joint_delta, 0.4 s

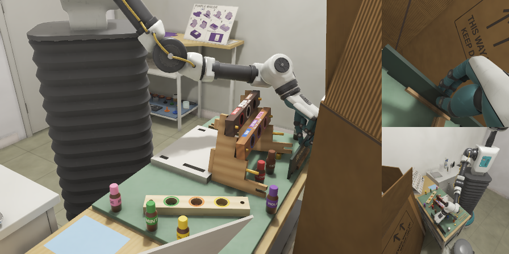R joints 28 9 53 -27 -59 46, 553 -413 69, -10 -16 -98, 74 -68 3, 1, tips 15 39 125, 23 55 126, 7 55 126, -10 43 56, -22 42 51. Torso joints 450. Base. Camera 54 -1149 513, 19 88 -43, 98 -22 0

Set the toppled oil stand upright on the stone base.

R500501498501501500511t500492500i500508500m500508500r500500501l500500500 B500500500
